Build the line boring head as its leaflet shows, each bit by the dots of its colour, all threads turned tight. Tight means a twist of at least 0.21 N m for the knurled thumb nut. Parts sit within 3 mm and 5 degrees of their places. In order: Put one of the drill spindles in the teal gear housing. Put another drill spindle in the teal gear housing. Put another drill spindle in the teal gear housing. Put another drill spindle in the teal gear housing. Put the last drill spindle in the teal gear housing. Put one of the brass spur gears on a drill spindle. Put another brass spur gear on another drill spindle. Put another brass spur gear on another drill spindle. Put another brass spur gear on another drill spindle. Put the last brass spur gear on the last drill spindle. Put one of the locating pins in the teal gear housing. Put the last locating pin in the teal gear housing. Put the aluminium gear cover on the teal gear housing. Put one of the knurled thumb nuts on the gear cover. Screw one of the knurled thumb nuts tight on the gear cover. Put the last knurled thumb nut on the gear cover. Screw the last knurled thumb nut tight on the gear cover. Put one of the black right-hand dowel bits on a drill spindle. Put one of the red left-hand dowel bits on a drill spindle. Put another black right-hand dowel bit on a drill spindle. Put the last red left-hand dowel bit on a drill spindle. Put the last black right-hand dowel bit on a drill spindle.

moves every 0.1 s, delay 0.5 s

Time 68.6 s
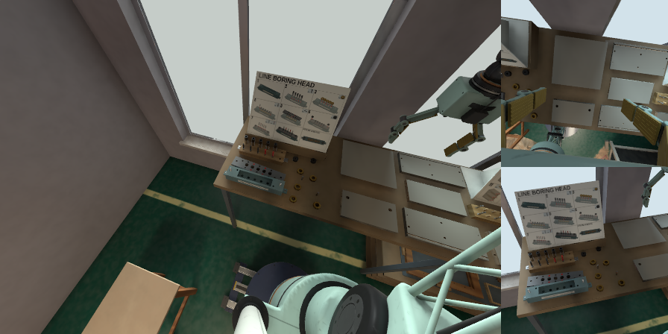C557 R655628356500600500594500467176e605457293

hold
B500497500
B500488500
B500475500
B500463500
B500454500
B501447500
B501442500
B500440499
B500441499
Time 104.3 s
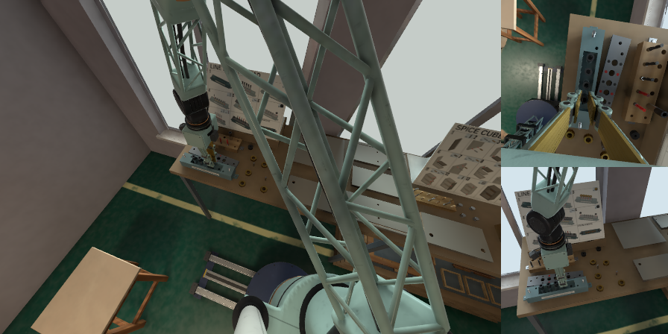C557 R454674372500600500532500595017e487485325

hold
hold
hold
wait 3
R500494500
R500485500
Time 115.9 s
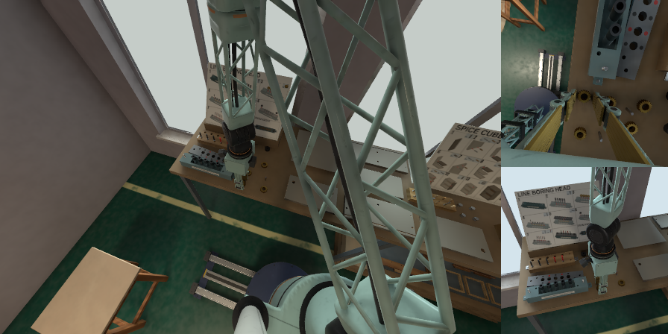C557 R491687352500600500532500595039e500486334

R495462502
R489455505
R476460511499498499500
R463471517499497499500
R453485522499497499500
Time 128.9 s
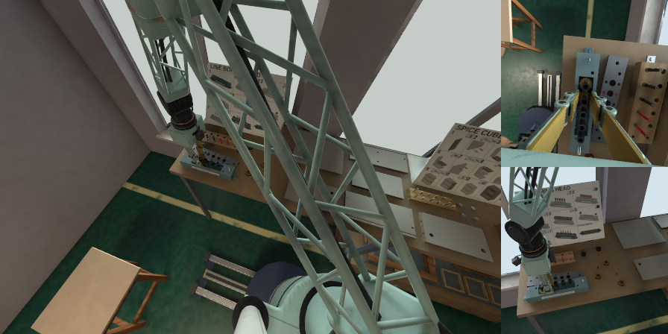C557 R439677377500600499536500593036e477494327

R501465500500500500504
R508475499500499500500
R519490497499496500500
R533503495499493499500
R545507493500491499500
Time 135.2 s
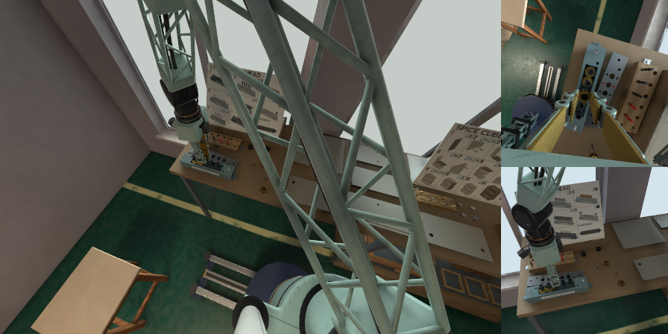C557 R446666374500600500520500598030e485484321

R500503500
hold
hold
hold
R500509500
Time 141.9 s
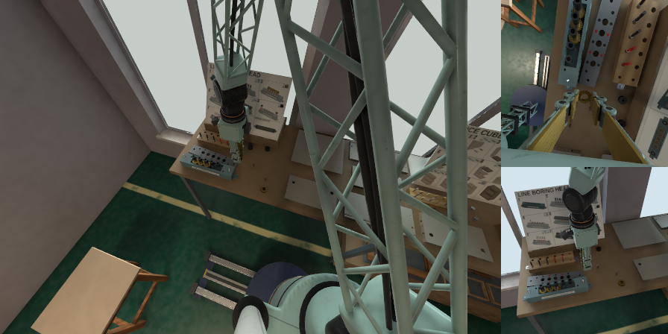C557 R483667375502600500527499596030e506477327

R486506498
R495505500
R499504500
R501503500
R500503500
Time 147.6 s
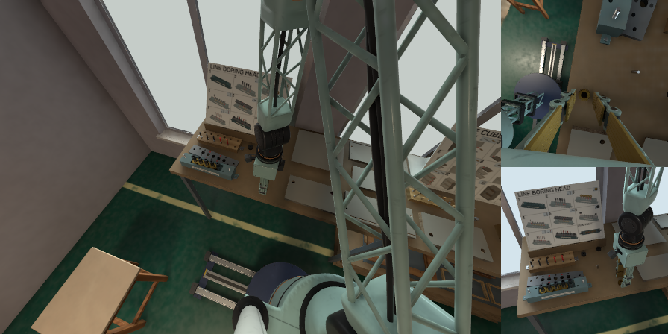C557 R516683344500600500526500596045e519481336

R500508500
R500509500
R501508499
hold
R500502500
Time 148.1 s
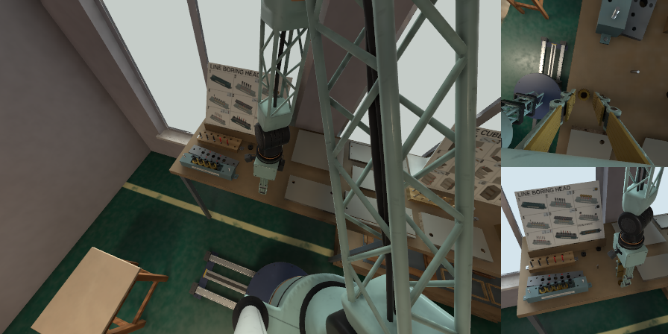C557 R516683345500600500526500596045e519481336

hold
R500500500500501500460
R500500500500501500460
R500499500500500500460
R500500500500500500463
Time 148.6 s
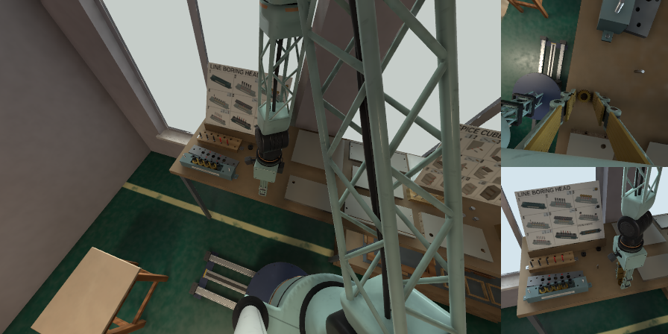C557 R517687344500600500526500596045e518485339

R500500500
hold
R500498500
R500490500
R498480501
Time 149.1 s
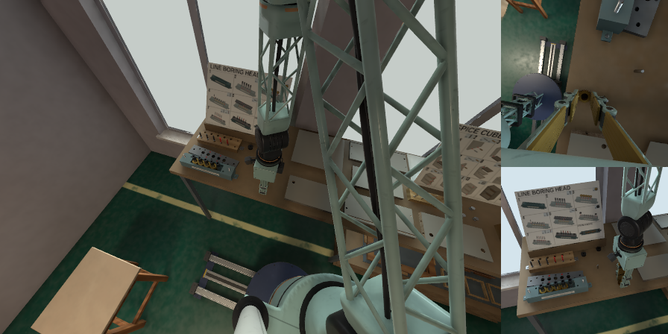C557 R516687344500600500527500596031e518485339

R493468503
R485462507
R473467512499502500500
R462476518499503500500
R456485520499503500500
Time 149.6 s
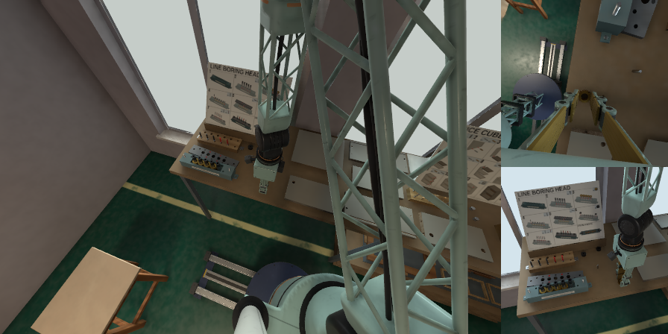C557 R516684344500600500527500596030e518483338

R454490520500503501500
R454494521501503502500
R454494520501502502500
R454494520501503502500
R454493520501503502500
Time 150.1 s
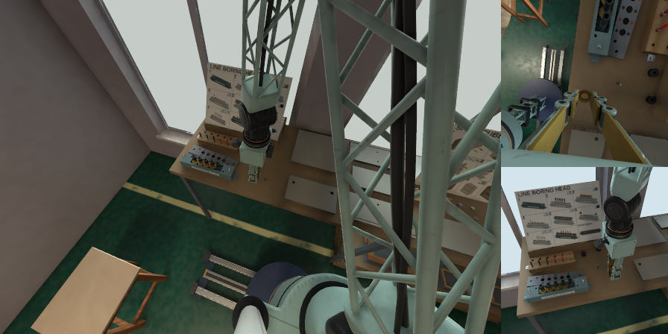C557 R503668351501600500530500595030e516470322

R455495521500503502500
R459498519500503502500
R469503514501502502500
R481506508
R492506504
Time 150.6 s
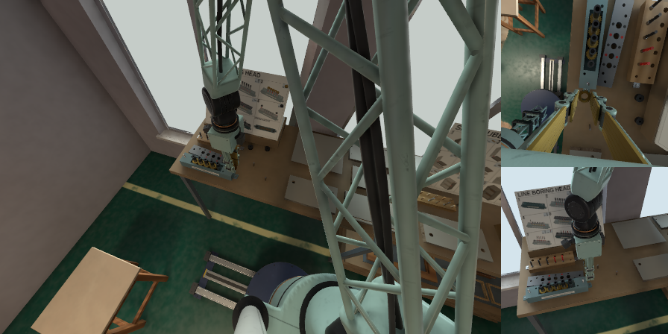C557 R478664362501600500536500593030e503472319

R498505501
R501503500
R500502500
R500503500
R500503500
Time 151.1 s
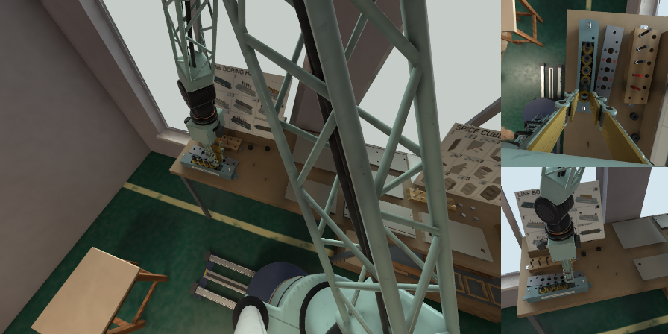C557 R462664369501600500539500592030e493477320

hold
hold
hold
R501500499
hold
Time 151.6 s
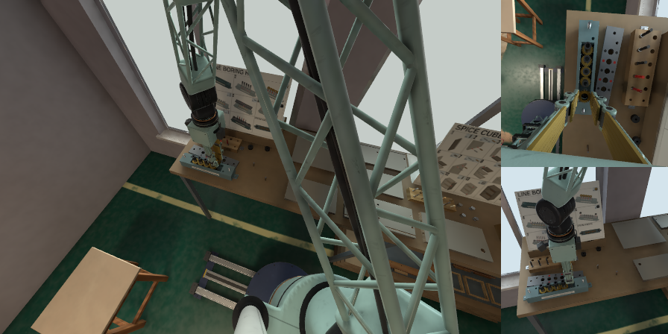C557 R462666369500600500539500592030e493478321

hold
R500501500
hold
hold
hold
hold
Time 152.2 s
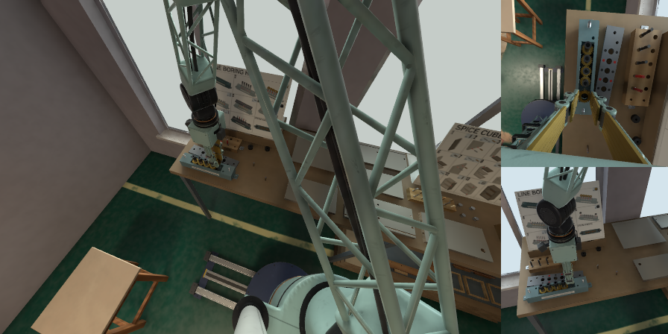C557 R462666369500600500539500592030e493479321

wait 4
R500501500
R500502500
R500503500
hold
hold
hold
R500510500
R500519500
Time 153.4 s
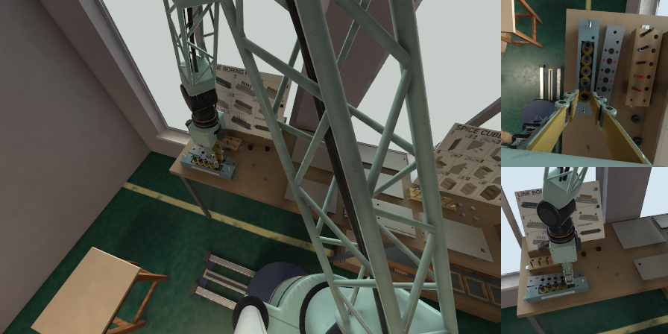C557 R462667369500600500539500592030e493479321

R500523501
R500519500500500500510
R500511499
R500504500
hold
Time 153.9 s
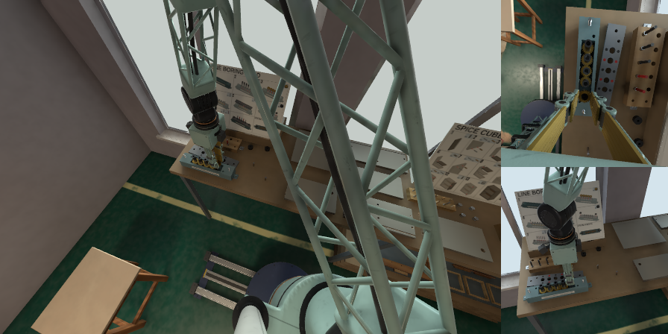C557 R462670369500600500539500592030e492480323

R500498500
R500490500
R500480500
R500470500
R501466500500500500486
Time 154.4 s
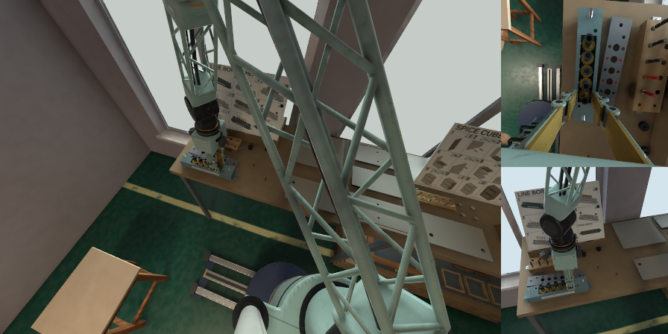C557 R462677369500600500539500592041e489486327

R505473501
R510487502
R521502505499499499500
R533510507499498499500
R542515510500498500500
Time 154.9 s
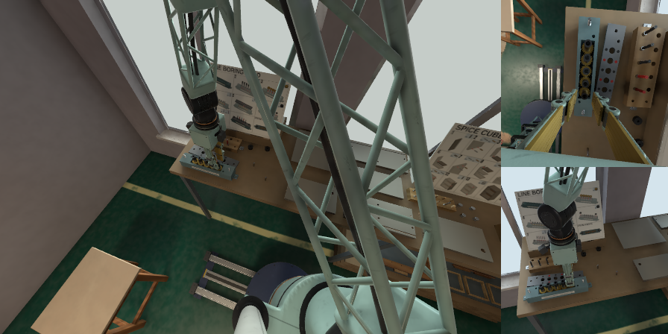C557 R462667369500600500539500592041e492480322

R545517511500498500500
R547517510500498500500
R546517510500498499500
R545517510501498499500
R541517509501498499500
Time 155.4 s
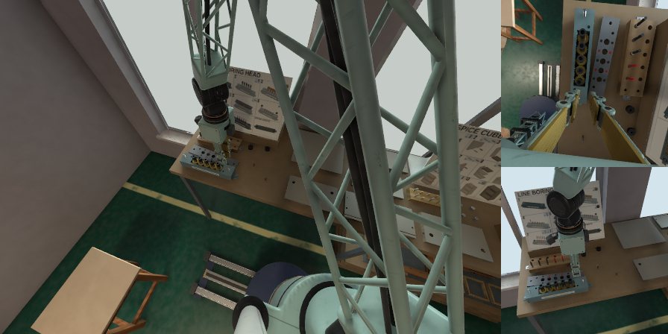C557 R473665371500600500537500593027e499476321

R530517506501498498500
R517514504
R506508501
hold
hold
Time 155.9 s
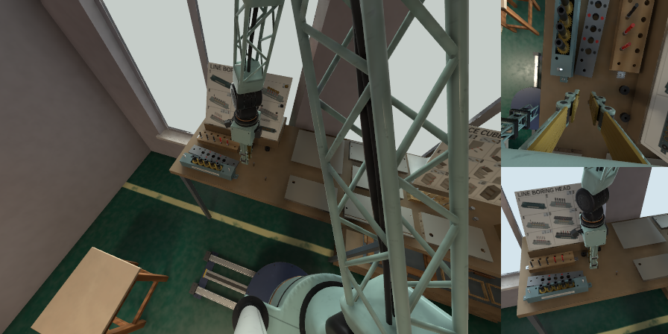C557 R498674377498600500533501594027e514480333

R500499500
hold
hold
R500506500
R500512500
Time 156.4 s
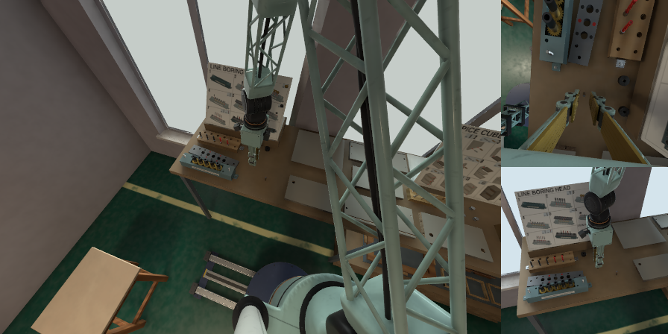C557 R505679378500600500532500595027e518484339

R500514500
R500511499
R500506499
hold
R500500500
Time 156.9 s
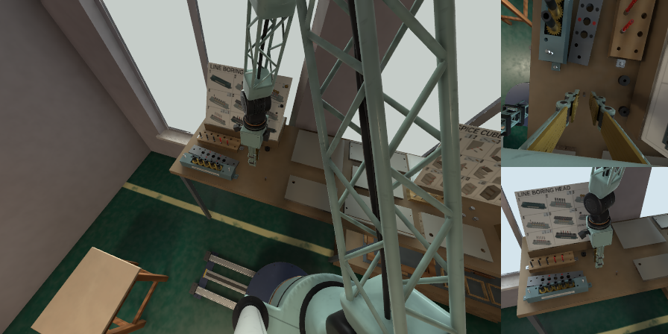C557 R505681379500600500532500595027e517485339

R500500500500500500474
hold
hold
hold
hold
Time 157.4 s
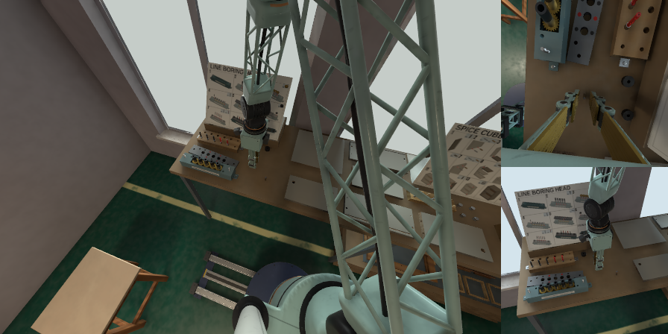C557 R505684378500600500532500595027e516488342

hold
R500498500
R499489501
R495479501
R483469501
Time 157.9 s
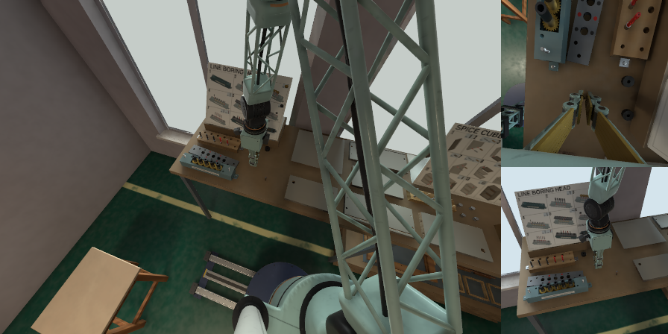C557 R505685378500600500532500595007e516488342

R471466502
R459471503
R452481504
R447487505
R446488505
R447489505
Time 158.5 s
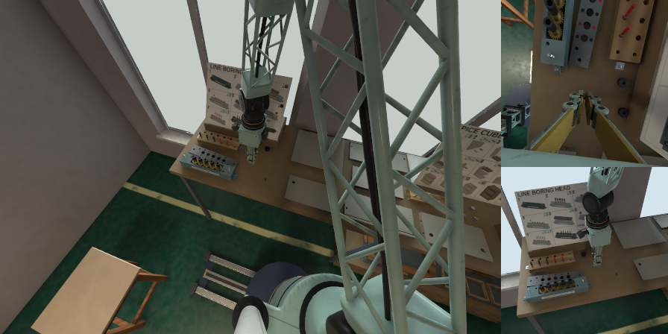C557 R501676379500600501532499595007e516482336

R447490504
R447489504
R447489504
R448489504
R448490505
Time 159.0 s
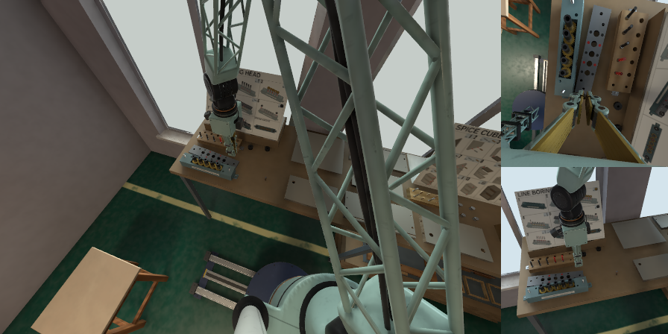C557 R476665381502600500532499595007e502479327

R449496505
R453506504
R465523503
R478534502
R490535501
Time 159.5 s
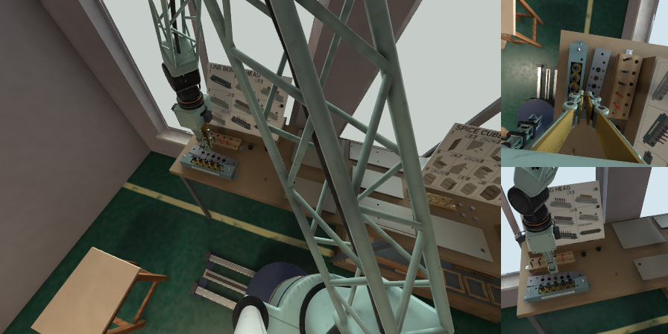C557 R447659383502600500532499595007e488482322

R498526500
R501513500
hold
hold
R501500500
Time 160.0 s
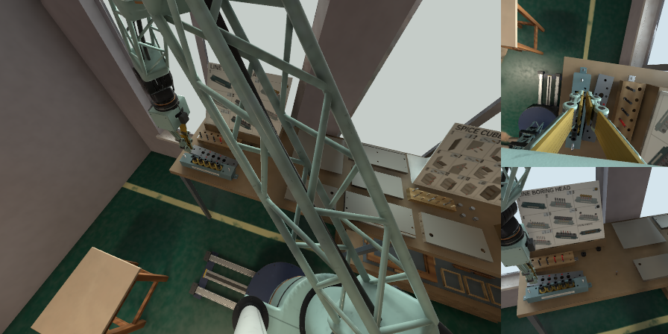C557 R426665385502600499532500595007e474493324

hold
R501502500
R501503500
R500507501
R500509500
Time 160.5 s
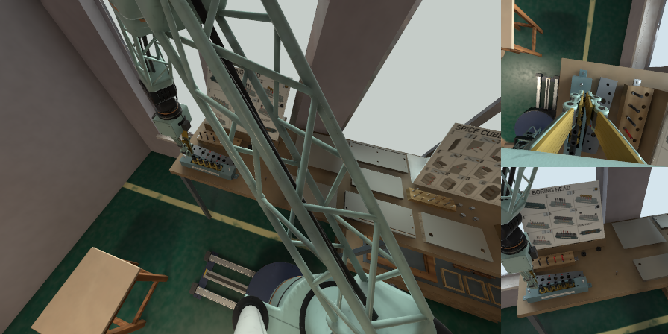C557 R425672385500600500532500595007e472497326

R500510500
R500509499
R500506500
hold
hold
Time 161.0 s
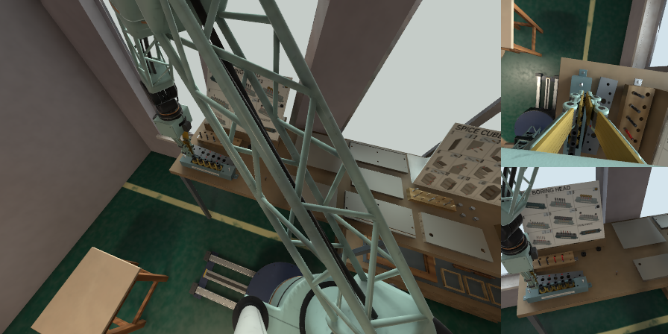C557 R425674385500600500532500595007e472498327

R500501500500500501513
hold
hold
hold
hold
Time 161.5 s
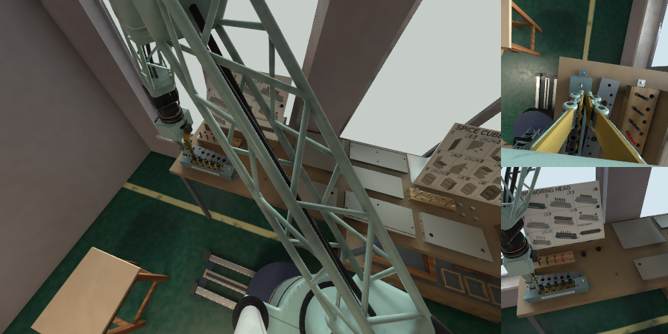C557 R425677385500600500532500595007e471500328

hold
R500494500
R500483500
R502469499500500500506
R504459499
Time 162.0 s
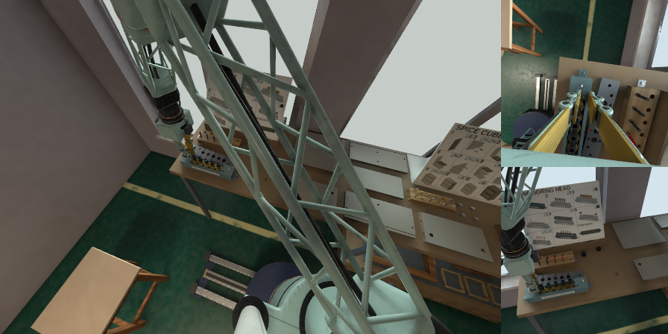C557 R425677385499600500532500595020e471500328

R513463496
R526479492
R540495489499500499500
R548505486
R552509485
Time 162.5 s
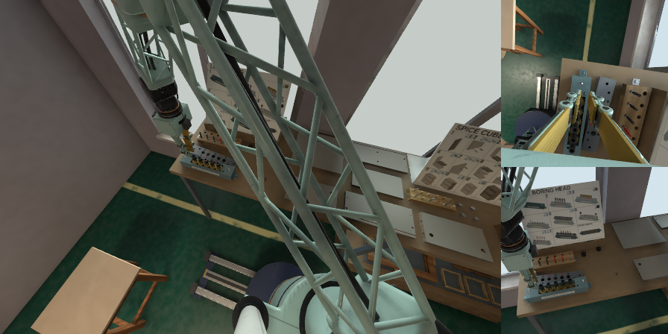C557 R426668385499600501532500595020e474495326

R553511484
R553510485
R553510484
R553510485
R553510485
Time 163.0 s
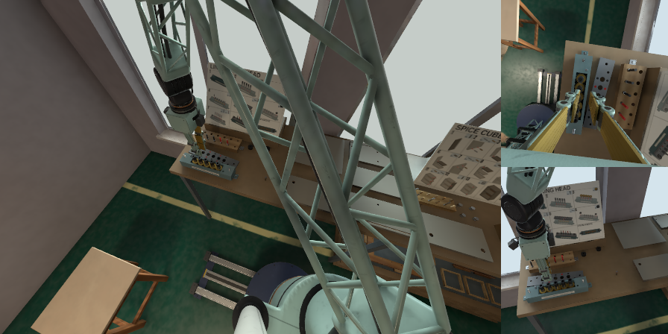C557 R444661379499600501532500595026e485483321

R552510485
R552510484
R553510484
R553510484
R552511484
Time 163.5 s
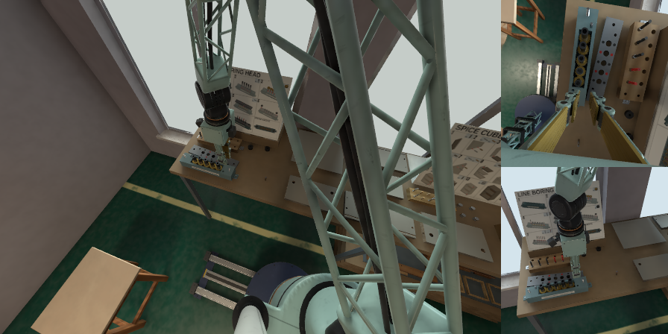C557 R474667371498600501532500595026e499478323

R550512485
R542513487
R529514491
R515511495
R505506499
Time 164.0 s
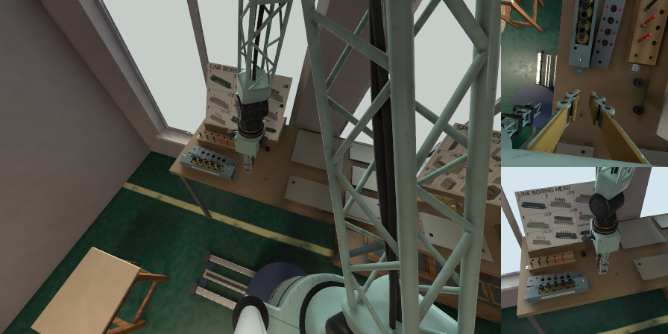C557 R502673362498600501532500595026e514476328

hold
hold
hold
hold
R500506500
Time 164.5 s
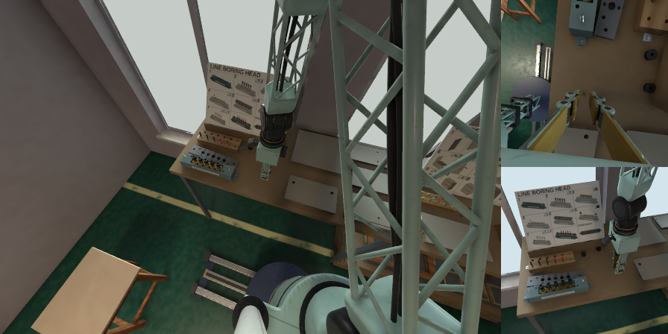C557 R519679357499600500532500595026e526478335

R500511500
R500513500
R501511500
R501507500
hold
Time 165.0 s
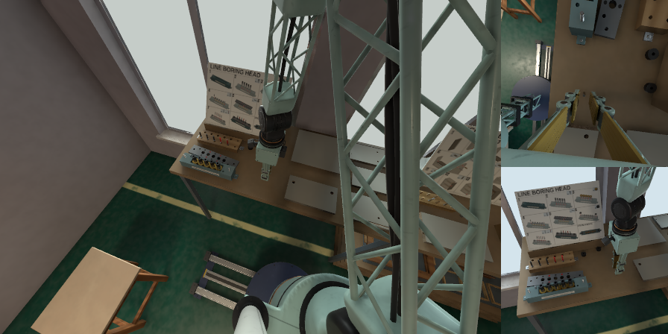C557 R519679358500600500532500595026e525479335

hold
R500500500500500500474
hold
hold
hold
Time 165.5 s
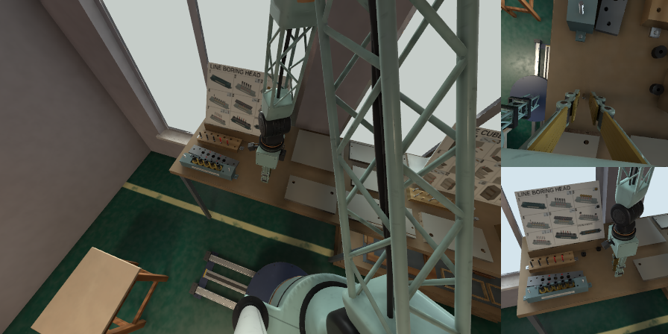C557 R519685357500600500532500595026e524483340

hold
hold
R499498500
R498488500
R495477501
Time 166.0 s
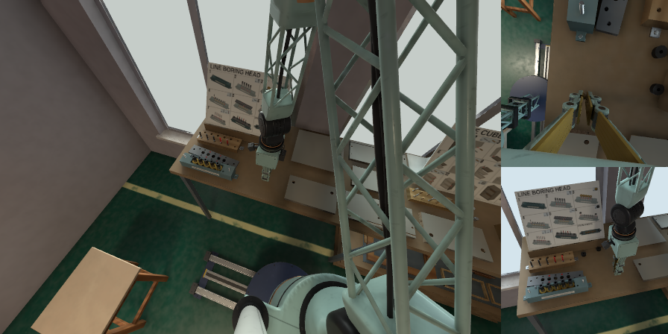C557 R519685357500600500532500595007e524484340

R484467502
R471465503
R457472505
R449483506
R444490507
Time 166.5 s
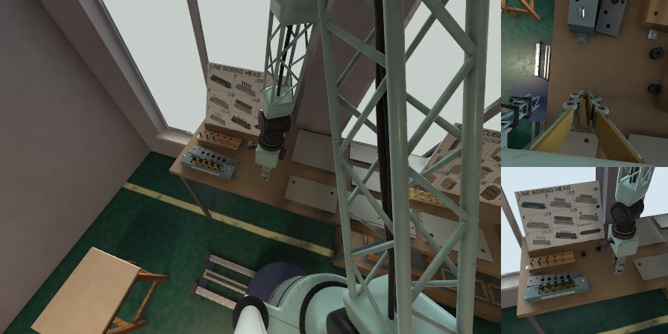C557 R519681357500600500532500595007e524482338

R444491506
R444491506
R445494506
R453503505
R464514505
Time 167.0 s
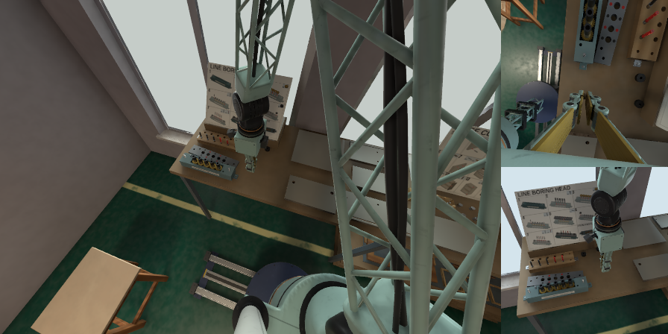C557 R499667360502600500532499595007e515472323

R480521503
R492521500
R498514499
R500505500
hold
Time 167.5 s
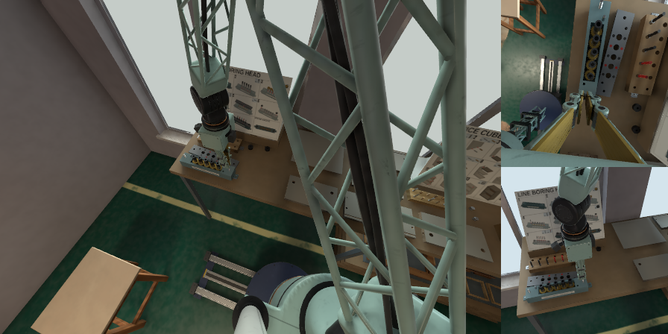C557 R471665363502600500532500595007e498474318

R500501500
hold
hold
R501501500
R501503500
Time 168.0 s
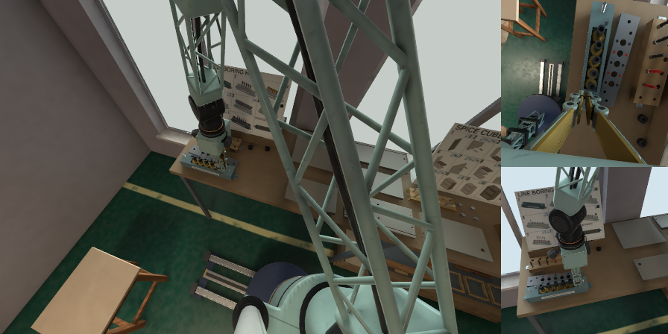C557 R467672363500600500532500595007e493480323

R501507500
R500510500
R500510500
R500508500
R500505500
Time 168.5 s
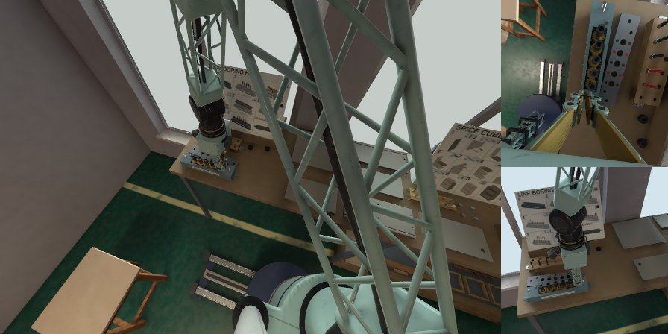C557 R468673363500600500532500595007e493480323

hold
hold
R500501500500500500513
hold
hold
